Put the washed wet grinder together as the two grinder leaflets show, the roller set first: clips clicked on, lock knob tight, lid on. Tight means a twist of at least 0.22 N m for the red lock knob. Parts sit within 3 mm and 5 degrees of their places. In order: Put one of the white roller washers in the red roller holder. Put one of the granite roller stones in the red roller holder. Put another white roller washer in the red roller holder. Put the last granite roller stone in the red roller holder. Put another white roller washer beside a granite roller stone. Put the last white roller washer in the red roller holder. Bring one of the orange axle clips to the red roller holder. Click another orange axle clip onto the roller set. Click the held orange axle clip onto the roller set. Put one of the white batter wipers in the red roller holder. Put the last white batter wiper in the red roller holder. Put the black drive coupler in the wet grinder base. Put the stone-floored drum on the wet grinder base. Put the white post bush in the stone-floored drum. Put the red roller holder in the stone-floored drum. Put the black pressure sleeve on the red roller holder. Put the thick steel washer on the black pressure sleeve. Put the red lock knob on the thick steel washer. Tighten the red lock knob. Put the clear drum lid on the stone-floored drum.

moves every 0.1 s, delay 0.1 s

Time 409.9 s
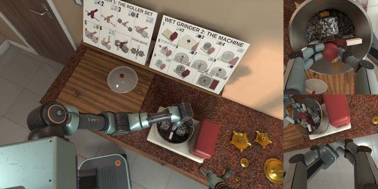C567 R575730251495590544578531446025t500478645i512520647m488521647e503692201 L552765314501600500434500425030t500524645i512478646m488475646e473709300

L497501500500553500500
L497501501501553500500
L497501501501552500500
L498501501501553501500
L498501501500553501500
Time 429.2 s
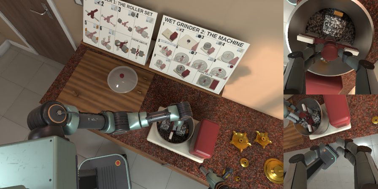C567 R575730251495590544578531446025t500478645i512520647m488521647e503692201 L551766316500600500524500597031t500524645i512478646m488474646e472709301

L500499500501553500500
L500499499500554500500
L500499499500540500500
L499499499500518499500
hold
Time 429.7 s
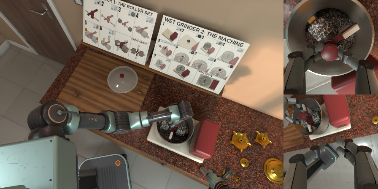C567 R576730251495590544578531446025t500478645i512520647m488521647e503692201 L551766316500600500589500545031t500524645i512477646m488474646e473709301

hold
Lt500478491i500517494m500518494
Lt500493498i500505499m500505499
Lt500501500i500499500m500499500
Lt500502500i500498500m500498500
Lt500503500i500497500m500497500
Lt500504500i500495500m500496500
Lt500505500i500494500m500496500
Lm500499500
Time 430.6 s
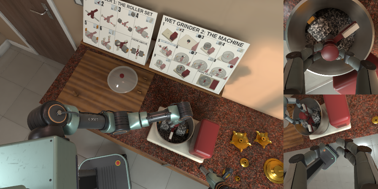C567 R575730251495590544578531446025t500478645i512520647m488521647e503692201 L551767316500600500589500545038t500528645i512474646m488471646e472709301

L499499500500495500500
L498499500500475500500
L497498499500456500500
L497498499500449500500
L497499498500446500500
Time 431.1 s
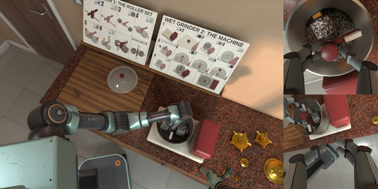C567 R576730251495590544578531446025t500478645i512520647m488521647e503692201 L551767316500600500569500573046t500532645i512469646m488469646e472709301

L497499498500446500500
L498499498500446500500
L498499498500447500500
L499499498499447500500
L499499498499447500500
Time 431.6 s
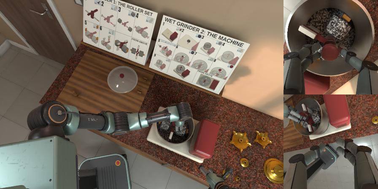C567 R575730251495590544578531446025t500478645i512520647m488521647e503692201 L550767316500600500474500597046t500532645i512469646m488469646e471710300

L499498498500446500500
L499499498500446500500
L500499498500446500500
L500499498500447500500
L500498498500447499500
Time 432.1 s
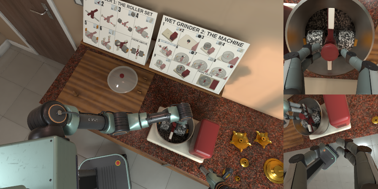C567 R575730251495590544578531446025t500478645i512520647m488521647e503692201 L551767315500600500408500538046t500532645i512469646m488469646e472709300

L500498498500446499500
L500499499500447500500
L500499500500446500500
L501498500500447500500
L500498500500447500500
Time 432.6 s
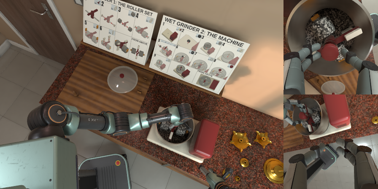C567 R575730251495590544578531446025t500478645i512520647m488521647e503692201 L551767314500600500425500434046t500532645i512469646m488469646e472709300

L500499500500447500500
L500499501500446499500
L500498501500446499500
L499499501500446500500
L498499501500447500500
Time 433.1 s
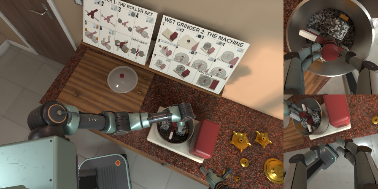C567 R576730251495590544578531446025t500478645i512520647m488521647e503692201 L552766315500600500507500400046t500532645i512469646m488469646e473708300

L498499501500446500500
L498499501500447500500
L498498501500447499500
L498499501500451499500
L498499500500471500500
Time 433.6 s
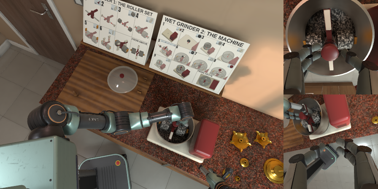C567 R576730251495590544578531446025t500478645i512520647m488521647e503692201 L552766316500600500593500462046t500532645i512469646m488469646e473708301

L498498499500490500500
L499498499
hold
Lt500496500i500505500m500505500
hold
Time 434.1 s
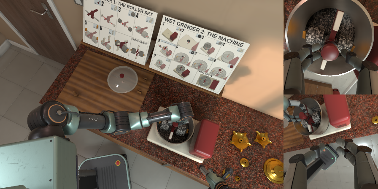C567 R576730251495590544578531446025t500478645i512520647m488521647e503692201 L552766316500600500599500488046t500532645i512469646m488469646e473709301

Lt500496500i500505500m500505500
Lt500496500i500505500m500499500
Lt500496500i500504500m500499500
Lt500496500i500505500
Lt500495499i500504499m500506499
Lt500485495i500512496m500514497
Lt500475490i500520493m500521494
Lt500476490
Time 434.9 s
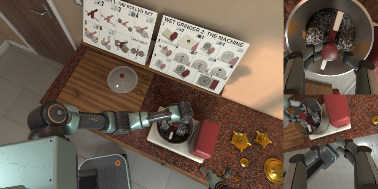C567 R576730251495590544578531446025t500478645i512520647m488521647e503692201 L552766316500600500599500488034t500525645i512476647m488473647e473709301

L499499499500505500500t500478492i500518495m500518495
L499499499500525500500
L499499498500544500500
L499499498500553500500i500517494
L499499498500553500500
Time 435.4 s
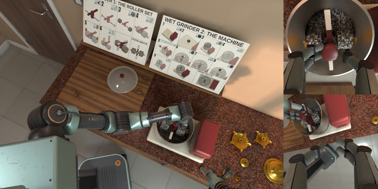C567 R576730251495590544578531446025t500478645i512520647m488521647e503692201 L552767316500600500584500446032t500524645i512477646m488474646e473708301

L499499498500554500500
L499499498500554500500
L498499498500554499500
L498499498500553499500
L498499498500554500500
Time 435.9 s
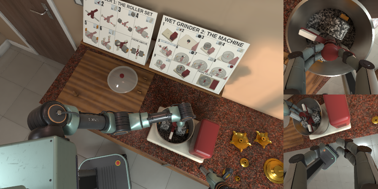C567 R575730251495590544578531446025t500478645i512520647m488521647e503692201 L552767315501600500498500400032t500524645i512477646m488474646e473708300

L498499498500555500500
L497499498500555500500
L497499499501553500500
L497499499501553500500
L497499499500555500500
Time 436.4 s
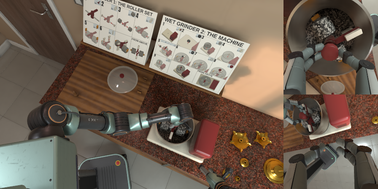C567 R576730251495590544578531446025t500478645i512520647m488521647e503692201 L551767314500600500414500450032t500524645i512477646m488474647e472709300

L497499500500553500500
L497499500500554500500
L498499500500554500500
L498499501500554500500
L498499501501555500500
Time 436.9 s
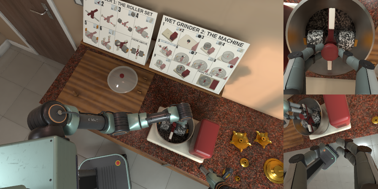C567 R575730251495590544578531446025t500478645i512520647m488521647e503692201 L551767315500600500407500537032t500524645i512477646m488474647e472710300

L498499501501554500500
L499499501500553500500
L499499501500553500500
L499499501500555500500
L499499501501554500500
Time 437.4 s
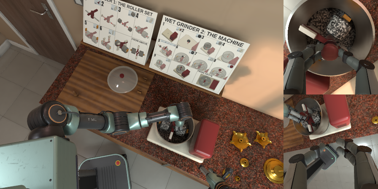C567 R575730251495590544578531446025t500478645i512520647m488521647e503692201 L550767316500600500493500600032t500524645i512477646m488474647e471710301

L500499500501554500500
L500499500500554500500
L500499500500555500500
L500499500500549500500
L500499499500529500500
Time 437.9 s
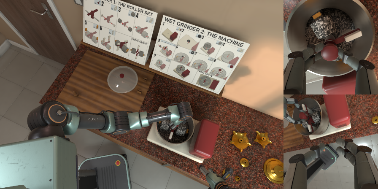C567 R575730251495590544578531446025t500478645i512520647m488521647e503692201 L551767316500600500581500558032t500525645i512477646m488474647e472709301

L499499499
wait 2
Lt500484495i500512497m500512497
Lt500495499i500504499m500504499
Lt500501500i500499500m500499500
Lt500502500i500498500m500498500
Lt500503500i500497500m500497500
Lt500504500i500495500m500496500
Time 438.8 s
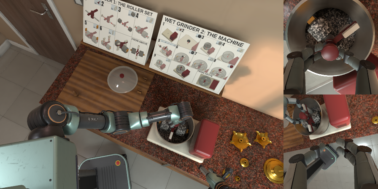C567 R575730251495590544578531446025t500478645i512520647m488521647e503692201 L551767316500600500590500544036t500527645i512475647m488472647e473709301

Lt500505500i500494500
Lt500503500
hold
hold
L498499500501495500500
L498499500500476500500
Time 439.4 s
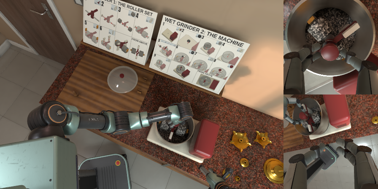C567 R575730251495590544578531446025t500478645i512520647m488521647e503692201 L551767316500600500590500544046t500532645i512469647m488469647e473709301

L498499499500456499500
L497499499500448500500
L497499498500447500500
L498498498500447500500
L498498498500446500500
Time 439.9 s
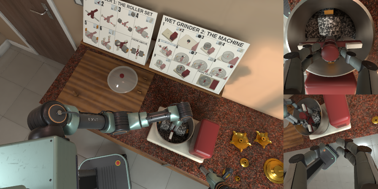C567 R575730251495590544578531446025t500478645i512520647m488521647e503692201 L551767316500600500535500594046t500532645i512469647m488469647e472709301

L498499498500446500500
L498499497500446500500
L499499497500447500500
L499499498500447499500
L500499498500446499500
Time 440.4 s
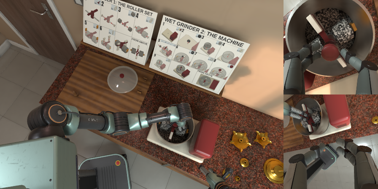C567 R575730251495590544578531446025t500478645i512520647m488521647e503692201 L550767315500600500439500579046t500532645i512469647m488469647e472710300

L500499498499447500500
L500498498499447500500
L500498499500447500500
L500499499500447500500
L500499499500446500500
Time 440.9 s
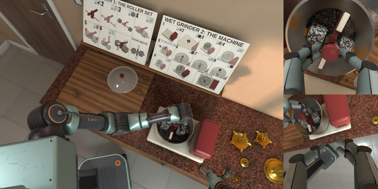C567 R576730251495590544578531446025t500478645i512520647m488521647e503692201 L551767314500600500401500489046t500532645i512469647m488469647e472709300

L500498500500446500500
L501498500500447499500
L500499500500447499500
L500499500500445500500
L500499501500446500500
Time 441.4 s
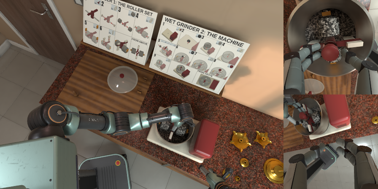C567 R576730251495590544578531446025t500478645i512520647m488521647e503692201 L552767315500600500457500410046t500532645i512469647m488469647e473709300

L500498501500446500500
L499499501500447500500
L498499501500447500500
L498499501500447500500
L498499501500446500500
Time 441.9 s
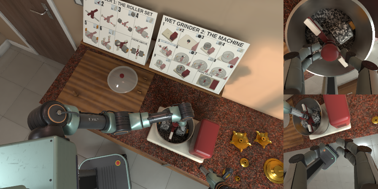C567 R576730251495590544578531446025t500478645i512520647m488521647e503692201 L552767315500600500554500416046t500532645i512469647m488469647e473708301

L498499501500446499500
L497499501500451499500
L498498500500471500500
L499498500
hold
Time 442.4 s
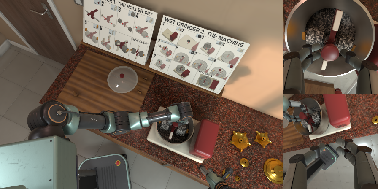C567 R575730251495590544578531446025t500478645i512520647m488521647e503692201 L552767316500600500599500487046t500532645i512469647m488469647e473709301

hold
Lt500495500i500505500m500505500
hold
Lt500495500i500505500m500505500
Lt500495500i500505500m500501500
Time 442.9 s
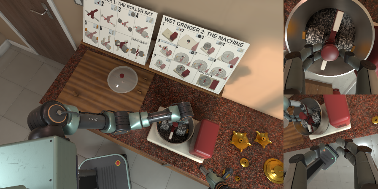C567 R575730251495590544578531446025t500478645i512520647m488521647e503692201 L552767316500600500599500487038t500528645i512473647m488472647e473708301

Lt500495500i500505500
Lt500501500i500505500
Lt500493498i500505498m500507498
Lt500481493i500514495m500517495
Lt500472488i500521493m500523493
Li500520493
L499498499500505500500t500472488i500520493m500523493
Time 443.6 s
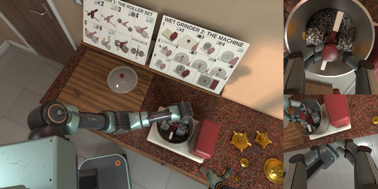C567 R576730251495590544578531446025t500478645i512520647m488521647e503692201 L552767316500600500599500487031t500524645i512478646m488474646e473708301

L499498498500525500500i500520493
L499498498500544500500t500472487i500521492m500524492
L499498498500552500500t500471487
L499498497500553500500i500522492
L499498497500554499500t500470486m500525491
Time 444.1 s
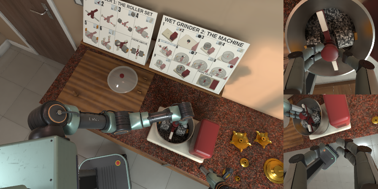C567 R576730251495590544578531446025t500478645i512520647m488521647e503692201 L552767316500600500571500430031t500524645i512478646m488474646e473708301

L498498497500555499500i500523491
L498498498500554500500
L498498498500554500500
L497498498500554500500
L497498499500553500500
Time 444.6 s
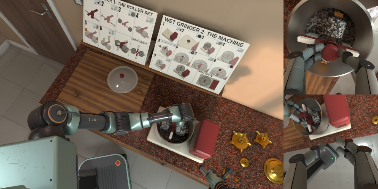C567 R576730251495590544578531446025t500478645i512520647m488521647e503692201 L552767315500600500477500403031t500524645i512478646m488474646e473708300

L497499499500553500500
L497498499500553499500
L497498500500555499500
L497499500500554500500
L498499500501553500500
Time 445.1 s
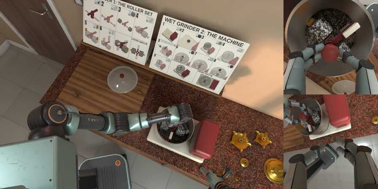C567 R575730251495590544578531446025t500478645i512520647m488521647e503692201 L551767314500600500405500468031t500524645i512478646m488474646e472709300

L498498501501554500500
L498498501500555500500
L498499501500554500500
L499499501500554500500
L499499501500551500500
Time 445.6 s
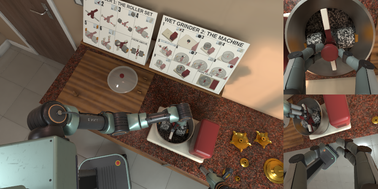C567 R575730251495590544578531446025t500478645i512520647m488521647e503692201 L550767315500600500422500563031t500524645i512478646m488474646e471710300

L499498500500539500500
L499499499500487500500
hold
hold
hold
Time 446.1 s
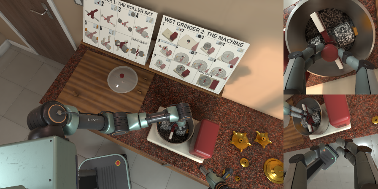C567 R575730251495590544578531446025t500478645i512520647m488521647e503692201 L550767315500600500435500576030t500524645i512479646m488474646e471710300

hold
Lt500479492i500514495m500517495
Lt500495498i500503499m500504499
Lt500501500i500499500m500499500
Lt500502500i500498500m500498500
Lt500503500i500497500m500497500
Lt500505500i500493500m500495500
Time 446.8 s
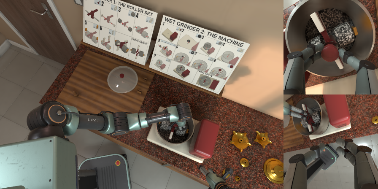C567 R575730251495590544578531446025t500478645i512520647m488521647e503692201 L550767315500600500436500576035t500526645i512477646m488472646e471710300

Lt500510500i500488500m500493500
Lt500508500m500495500
Lt500504500i500494500
hold
L498496499
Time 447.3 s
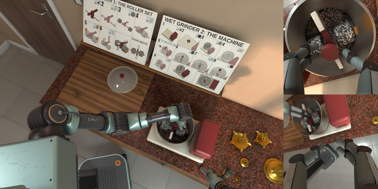C567 R576730251495590544578531446025t500478645i512520647m488521647e503692201 L551767315500600500435500576053t500536645i512466646m488466646e471710300

L499490499
L499483499
L499479499
L499479499
L499482499
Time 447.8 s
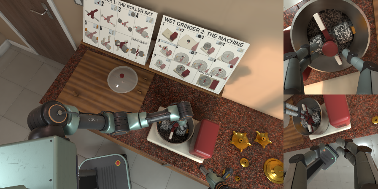C567 R576730251495590544578531446025t500478645i512520647m488521647e503692201 L550762315500600500435500576054t500536645i512465646m488465646e472710300

L499487500
L498494500
hold
hold
L497498511502497498500t500499500i500501500m500501500
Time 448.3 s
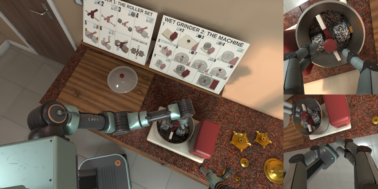C567 R576730251495590544578531446025t500478645i512520647m488521647e503692201 L550756315500600500435500576054t500536645i512465646m488465646e472709301

L495498523503493496500t500497500i500502500m500502500
L492499534504490494500t500487498i500510499m500510499
L490500542505487492500t500498500i500501500m500502500
L486505545505485491500t500487497i500510498m500511498
L482510545504483491500t500504502i500499501m500498501
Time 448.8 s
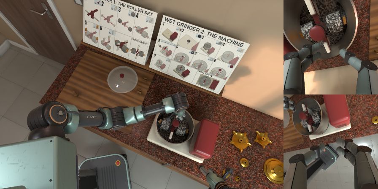C567 R576730251495590544578531446025t500478645i512520647m488521647e503692201 L548756329508599507424502565041t500528644i512470646m488471646e466712308

L478516545504481491500
L476519541503480492500t500507502
L473523537502478491500t500503500m500498500
L471525534501475491500
L470526530499474491500
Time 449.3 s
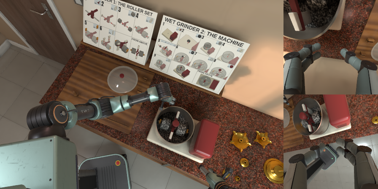C567 R575730251495590544578531446025t500478645i512520647m488521647e503692201 L536766353520596518407513534045t500532646i512470647m488469647e448717322

L470525527498473490500
L471524524497473490500
L472521521496473490500
L472519519496473491500
L473517517495474492500
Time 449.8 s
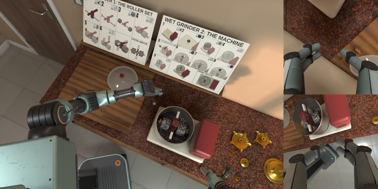C567 R575730251495590544578531446025t500478645i512520647m488521647e504692201 L522778367525593525405528489046t500532646i512470647m488469647e429717331

L474516517494473492500
L475514517494473492500
L476512517494473493500
L475511517494472494500
L476509517494472494500
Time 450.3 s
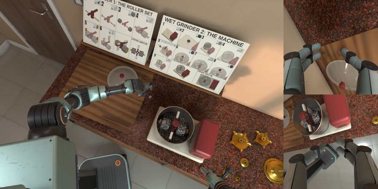C567 R575730251495590544578531446025t500478645i512520647m488521647e504692201 L507789379525592529432538438046t500532646i512470647m488469647e419714336

L476508516494473494500
L477506516494473495500
L476505516493473495500
L476503515494473495500
L475502515494473495500
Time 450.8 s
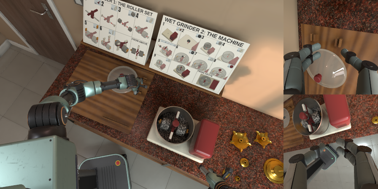C567 R575730251495590544578531446025t500478645i512520647m488521647e504692201 L494794388520594529478533408046t500532646i512470647m488469647e414710341

L474501515494473494500
L473500515494472494500
L472499515494472494500
L472498514495473494500
L472497512495473494500
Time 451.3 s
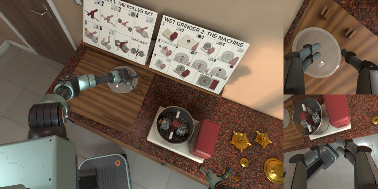C567 R575730251495590544578531446025t500478645i512520647m488521647e504692201 L481795396515595527525523406046t500532646i512470647m488469647e408704347

L472497512494473494500
L473497511494473494500
L474497511495473494500
L476497510496476495500
L480497508497480496500
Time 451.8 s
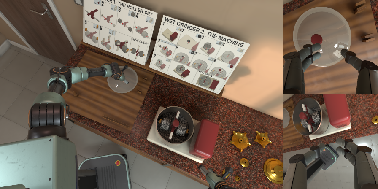C567 R575730251495590544578531446025t500478645i512520647m488521647e504692201 L464794404513596524575507434046t500532646i512470647m488469647e401695353

L485498506498484497500
L489498504498489498500
L494499502499494499500
L497499500
hold
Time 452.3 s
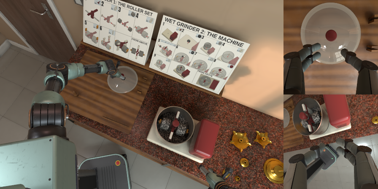C567 R575730251495590544578531446025t500478645i512520647m488521647e504691201 L457794408511597523590500456046t500532646i512470647m488469647e399691355

hold
hold
hold
L500497498
hold
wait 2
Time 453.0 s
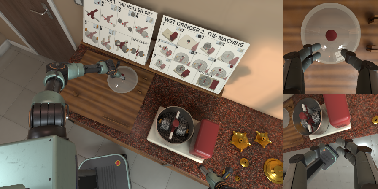C567 R575730251495590543578531446025t500478645i512520647m488521647e504691201 L457794407511597523590501455046t500532646i512470647m488469647e398691355

L502505507500500499500
L506513514
L508517516
L509517515
L506516510
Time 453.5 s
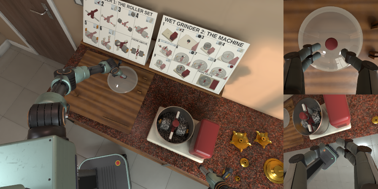C567 R575730251495590543578531446025t500478645i512520647m488521647e504691201 L460800414512597523590499455046t500532646i512470647m488469647e406698352

L503513505
L500507501
hold
hold
hold
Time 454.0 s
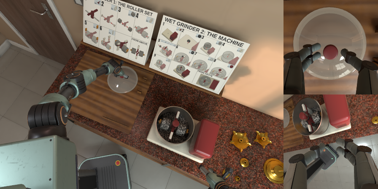C567 R575730251495590544578531446025t500478645i512520647m488521647e504692201 L462805416512597523589500455046t500532646i512470647m488469647e416703349

Lt500496500i500504500m500504500
Lt500495500i500505500m500505500
L500498499t500495500i500505500m500505500
Lt500495500i500505500m500505500
Lt500495500i500505500m500505500
